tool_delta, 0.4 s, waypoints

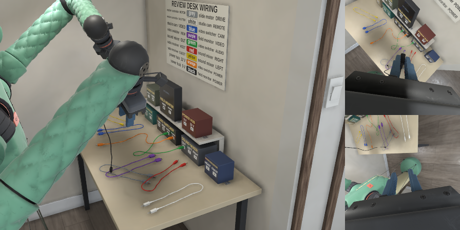R -129 344 811, -15 85 50, 51 50 -70, 30. L -230 329 1353, 27 79 55, 90 0 -43, 12. Base. Camera 890, -1 39 92, 100 1 0

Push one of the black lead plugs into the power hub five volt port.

R500500500 L500500499500500500495 B500500500
